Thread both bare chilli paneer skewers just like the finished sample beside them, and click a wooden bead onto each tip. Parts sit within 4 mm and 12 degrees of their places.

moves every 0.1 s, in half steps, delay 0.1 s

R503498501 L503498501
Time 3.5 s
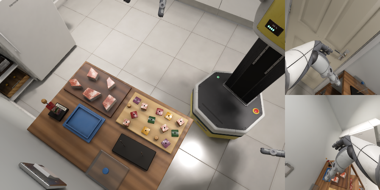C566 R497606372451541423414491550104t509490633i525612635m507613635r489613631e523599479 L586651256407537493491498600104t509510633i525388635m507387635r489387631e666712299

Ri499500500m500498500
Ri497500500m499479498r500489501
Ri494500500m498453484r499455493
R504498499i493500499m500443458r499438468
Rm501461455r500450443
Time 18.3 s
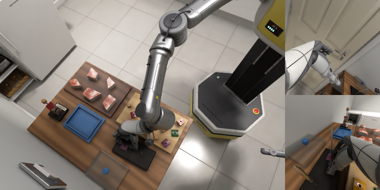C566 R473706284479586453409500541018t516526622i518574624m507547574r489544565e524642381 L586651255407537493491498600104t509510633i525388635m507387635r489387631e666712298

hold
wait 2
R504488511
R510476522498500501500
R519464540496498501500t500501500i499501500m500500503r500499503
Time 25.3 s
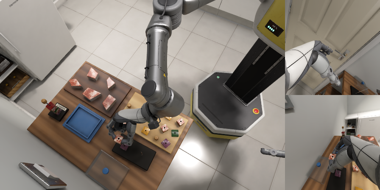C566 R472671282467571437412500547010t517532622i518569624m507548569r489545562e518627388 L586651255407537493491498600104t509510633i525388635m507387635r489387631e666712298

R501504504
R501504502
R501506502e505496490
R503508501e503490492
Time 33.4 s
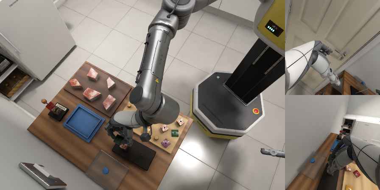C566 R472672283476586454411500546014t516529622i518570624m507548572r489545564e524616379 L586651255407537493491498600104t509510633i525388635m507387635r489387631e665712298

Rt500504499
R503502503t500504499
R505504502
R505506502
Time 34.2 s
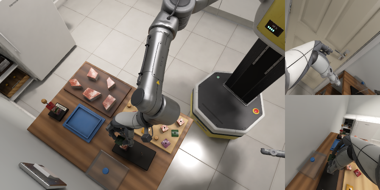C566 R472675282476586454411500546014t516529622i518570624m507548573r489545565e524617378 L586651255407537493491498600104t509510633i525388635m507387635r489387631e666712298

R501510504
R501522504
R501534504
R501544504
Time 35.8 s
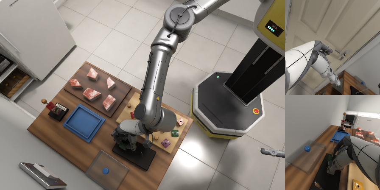C566 R473698283476586454411500546016t516528622i518572624m507548573r489545565e526630376 L586651255407537493491498600104t509510633i525388635m507387635r489387631e666712298

Rt500497500i500503500
hold
Ri500503500m500499503r500499502
R501496504t500500499m500499505r500499504
R509492514500502500500t500501500i499501499m500500505r500499505
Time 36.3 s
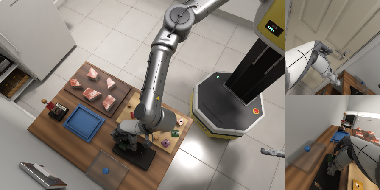C566 R473698283476586454411500546020t516525622i518576624m507547576r489544567e526630376 L586651255407537493491498600104t509510633i525388635m507387635r489387631e666712298

R523488526500504500500m500500504
R543486535499512503500r500500502
R563488540495520504500
R576490537494528502500
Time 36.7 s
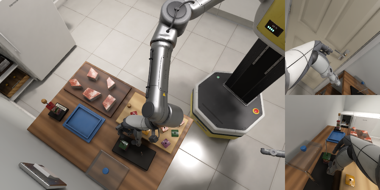C566 R479696288472585455415500552019t516526622i517576623m507547580r489543571e523627379 L586651255407537493491498600104t509510633i525388635m507387635r489387631e666712298

R582494535495534504500
R585498532495536504500e517514476
R584500530495536504500e519518471 Le500500500
R584502530496534506500e525510465
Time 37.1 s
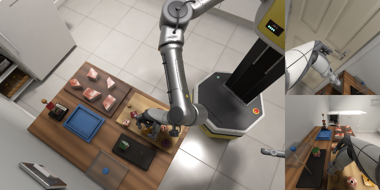C566 R496694296459581459430500571019t516526622i517576623m507547580r489543571e523626379 L586651255407537493491498600104t509510633i525388635m507387635r489387631e666712299

R585502527498534505500e532494456
R583500526498532505500e537486452
R578500524498526505500e535482457
R562500521499518503500e530482465
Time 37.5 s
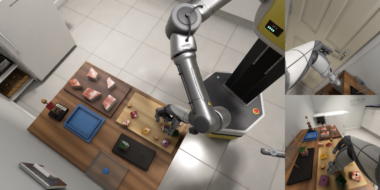C566 R513695302446578467448500586019t516526622i517576623m507547580r489543571e529625371 L586651255407537493491498600104t509510633i525388635m507387635r489387631e665712298

R542500516e520482475
R521500509e511488485
hold
R501498504
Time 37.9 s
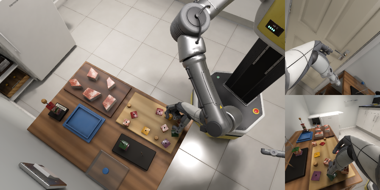C566 R520695305444577470453500588019t516526622i517576623m507547580r489543571e533621366 L586651255407537493491498600104t509510633i525388635m507387635r489387631e666712299

hold
R501500502
R493506498e506502489
R485514493e513496484
R479522489
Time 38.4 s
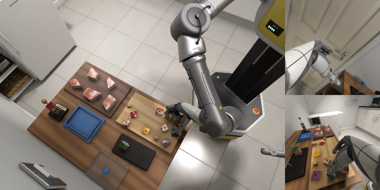C566 R519697304444578471453500588019t516526622i517576623m507547580r489543571e535620365 L586651255407537493491498600104t509510633i525388635m507387635r489387631e666712299

R477526490
R481526495
R489520498
R496516500500500500500
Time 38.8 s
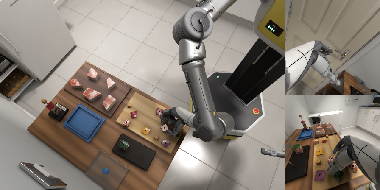C566 R515702302444578471453500589019t516526622i517576623m507547580r489543571e536623364 L586651255407537493491498600104t509510633i525388635m507387635r489387631e666712299

R498510501t500502500i500498500
R501504502t501505500i501495500
R500502504t501505500
R500500504t501505500i501495500
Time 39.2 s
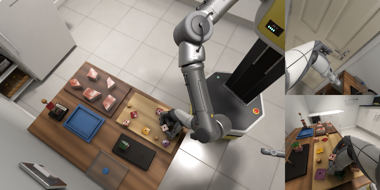C566 R514705301444578471454500589016t516528622i517574623m507547580r489543571e537626363 L586651255407537493491498600104t509510633i525388635m507387635r489387631e666712299

Rt501505500i500495500
Rt500501500i500499500
Rt500503499i500497499m500500499r500500499
R501496502t500505498i501496498m500500496r500500497
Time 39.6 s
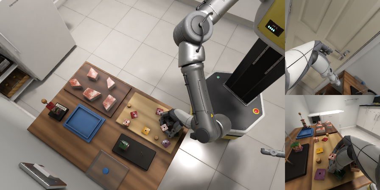C566 R514705301444578471453500589011t517532623i518570624m507547580r489543571e536626363 L586651255407537493491498600104t509510633i525388635m507387635r489387631e666712299

R498486501t500505498
R496472500t500505499i501495498m500500497r500500497
R486458497500496500500t500505499m500500497r500500497
R474448493500492500500t500505499m500500497r500500497
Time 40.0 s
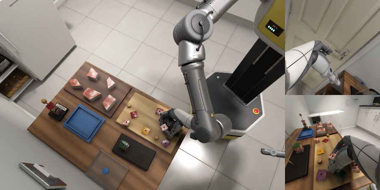C566 R514702301444578471453500589009t517533622i518570623m507547576r489543568e536624363 L586651255407537493491498600104t509510633i525388635m507387635r489387631e666712299

R459438488500484500500t500505499m500500497r500500497
R447434484500474500500t500505499m500500497r500501497
R439434481500468500500
R435438480498466501500t500505499m500501498r500501499
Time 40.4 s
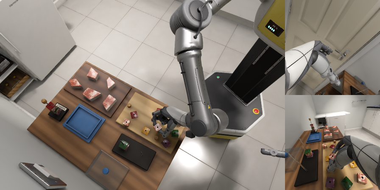C566 R505690297448578465443499582009t517533622i518570623m507547572r489544564e532614368 L586651255407537493491498600104t509510633i525388635m507387635r489387631e666712299

R431442477497464499500t500505499r500502499
R428446474500464500500
R424450475500466500500
R424458475498466501500
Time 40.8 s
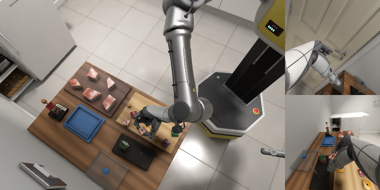C566 R491677291460578453423500564010t517533622i518570623m507548570r489546562e527605376 L586651255407537493491498600104t509510633i525388635m507387635r489387631e666712299

R431468477498474501500
R441480480498482501500
R456490485498490501500
R470498490
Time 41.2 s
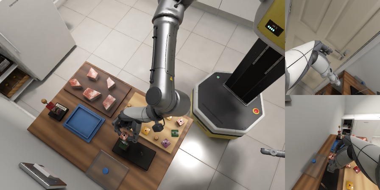C566 R476670284470578446412500548010t517533622i518570623m507548570r489546562e524605381 L586651255407537493491498600104t509510633i525388635m507387635r489387631e666712299

R486500497
hold
R501498504498500501500
hold
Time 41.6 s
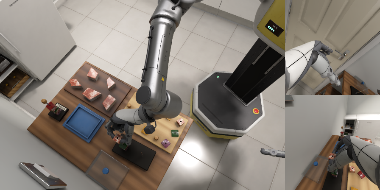C566 R472670283470578445412500547010t517533622i518570623m507548570r489546562e524606380 L586651255407537493491498600104t509510633i525388635m507387635r489387631e666712299

R503500501
R504502500
R506504500
R506506500
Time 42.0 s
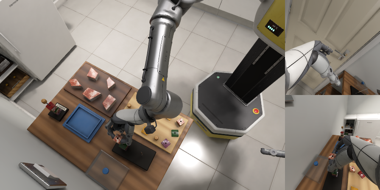C566 R472671282470578444412500547010t517533622i518570623m507548570r489546562e524607380 L586651255407537493491498600104t509510633i525388635m507387635r489387631e666712299

R506506500
R505506502
R503508503
R501508504
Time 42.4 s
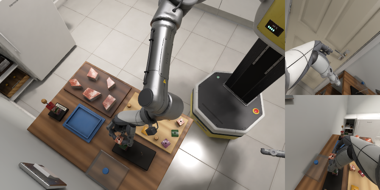C566 R473673282470578444412500547010t517533622i518570623m507548570r489546562e524608379 L586651255407537493491498600104t509510633i525388635m507387635r489387631e666712299

R501510502
R501522502
R501534504
R501540504
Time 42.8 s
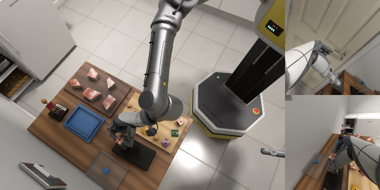C566 R473676282470578444412500547010t517533622i518570623m507548570r489546562e524610379 L586651255407537493491498600104t509510633i525388635m507387635r489387631e666712299

R501542502
R501540502
R501536504
R501532504
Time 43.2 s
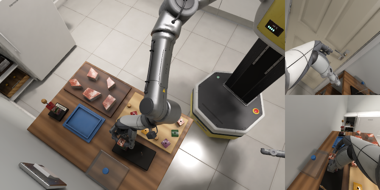C566 R473685282470578444412500547010t517533622i518570623m507548570r489546562e525615377 L586651255407537493491498600104t509510633i525388635m507387635r489387631e666712299

R501526502
R501522504
R501518504t500503499i501496499
Rt500501500i500499500
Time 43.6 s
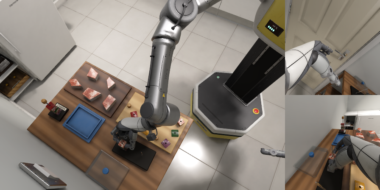C566 R473692282470578444412500547010t517533622i518570623m507548570r489546562e525619376 L586651255407537493491498600104t509510633i525388635m507387635r489387631e666712299

R501500502t500499500i500501500
R501498504
Rt500499500i500501500
Rt500499500
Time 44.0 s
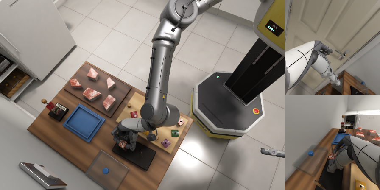C566 R473693282470578444412500547012t517532623i518571624m507548570r489546562e525620376 L586651255407537493491498600104t509510633i525388635m507387635r489387631e666712299

Rt500497500i500503500
Rt499493500i499506500m500499503r500499503
Rt499493500i499506500m500499506r500499505
Rm500500507r500499506
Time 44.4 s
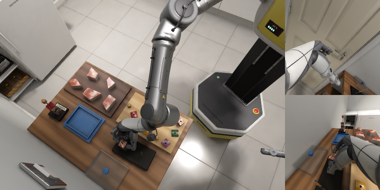C566 R473694282470578444412500547019t516527623i518576624m507547572r489546564e525620376 L586651255407537493491498600104t509510633i525388635m507387635r489387631e666712299

Rm500500506r500499505
Rm500500504r500498504
hold
hold
R508492514500498500500m500500501r500500501
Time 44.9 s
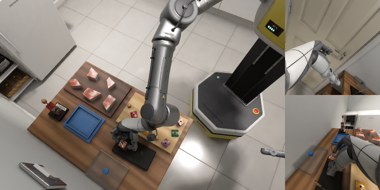C566 R473693282470578444412500547023t515523623i517578624m507547579r489543571e525620376 L586651255407537493491498600104t509510633i525388635m507387635r489387631e666712299

R518486530
R531482552502492499500
R544482569505484496500
R553486578507478495500
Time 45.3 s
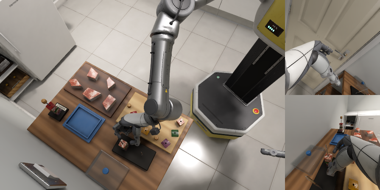C566 R477691288472578444410499544023t515523623i517578624m507547580r489543571e521615382 L586651255407537493491498600104t509510633i525388635m507387635r489387631e666712299

R562496579509474496500
R568506577509472496500
R571512574509472496500
R572518571509472496500
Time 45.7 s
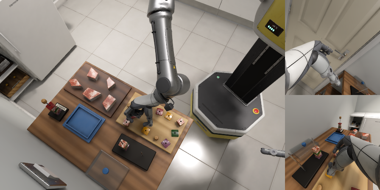C566 R490690304484581444404499527023t515523623i517578624m507547580r489543571e515605399 L586651255407537493491498600104t509510633i525388635m507387635r489387631e666712299

R573520566509472496500
R573522562507474497500
R569522557506480498500
R551518545506488498500e498496516
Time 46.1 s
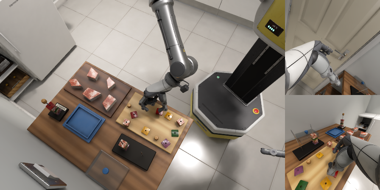C566 R505695319496585447400499507023t515523623i517578624m507547580r489543571e512603410 L586651255407537493491498600104t509510633i525388635m507387635r489387631e666712299

R534512528
R518504513
hold
hold
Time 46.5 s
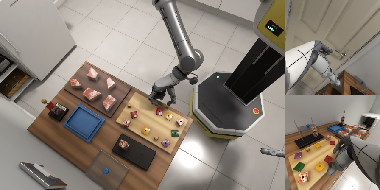C566 R514698326499586449400500502023t515523623i517578624m507547580r489543571e511602413 L586651255407537493491498600104t509510633i525388635m507387635r489387631e666712298

hold
R496508500
R490518495
R488526490
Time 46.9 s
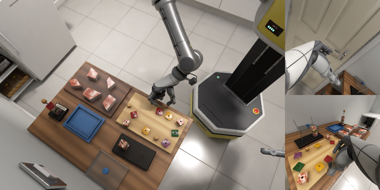C566 R513699325499586449400500502023t515523623i517578624m507547580r489543571e511603413 L586651255407537493491498600104t509510633i525388635m507387635r489387631e666712298

R489528487
R493524488
R499520492
R500514496
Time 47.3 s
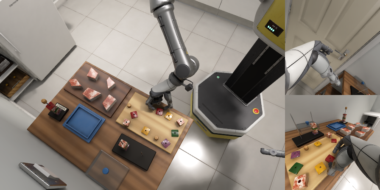C566 R510705322500586449400500502023t515523623i517578624m507547580r489543571e511609409 L586651255407537493491498600104t509510633i525388635m507387635r489387631e666712298

R500510500t500502500i500498500
R501506502t501505500i500495500
Rt501505500i500495500
Rt501505500i501495500
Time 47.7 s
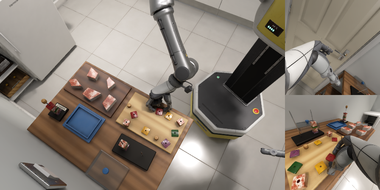C566 R510707322499586449400500502018t516526622i517575624m507547580r489543571e511610409 L586651255407537493491498600104t509510633i525388635m507387635r489387631e666712298

Rt501505500i501495500
Rt500501499i500499499
Rt500503499i500496498m500500498r500500498
R500498500m500500496r500500497
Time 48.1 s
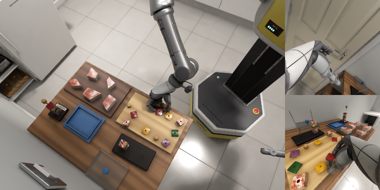C566 R510707322499586449400500502015t516529622i518572623m507547580r489543571e511610409 L586651255407537493491498600104t509510633i525388635m507387635r489387631e666712298

R499486498i500497499r500500497
R497472497m500500497r500500497
R489458487m500500497r500501497
R478446476500504500500
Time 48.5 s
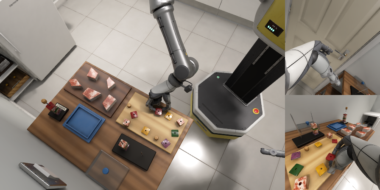C566 R509704321499586449400500502014t516529622i518572623m507547576r489543567e511608409 L586651255407537493491498600104t509510633i525388635m507387635r489387631e666712298

R465438464500510500500e511466483
R454432451498514501500e515466471
R447434445500518500500
R444438442500520500500
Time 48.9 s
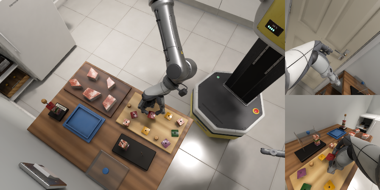C566 R500690312495586449401500510014t516529622i518572623m507547574r489544566e513601406 L586651255407537493491498600104t509510633i525388635m507387635r489387631e666712299

R440442439501520502500
R440446437499518503500
R440452437498518501500
R440458437498518501500t500503499
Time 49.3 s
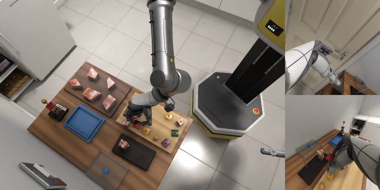C566 R487678298488586450403500525014t516529622i518572623m507547574r489544566e517599397 L586651255407537493491498600104t509510633i525388635m507387635r489387631e666712299

R444470444499514503500t500504499m500500499r500501499
R455480455499510503500i500497499
R466490468m500501498r500501498
R478498481
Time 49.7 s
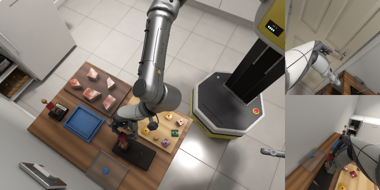C566 R475672286483586452406500534014t516529622i518572623m507547573r489545565e522603385 L586651255407537493491498600104t509510633i525388635m507387635r489387631e666712299

R488500492
Rt500503500
Rm500499501r500499501
Ri500498500
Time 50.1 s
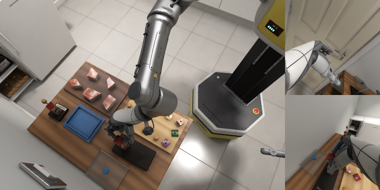C566 R473673284483586452406500534015t516529622i518572623m507548572r489545564e523605381 L586651255407537493491498600104t509510633i525388635m507387635r489387631e666712299

hold
R504502505m500500501r500500501
R506504504
R506504504
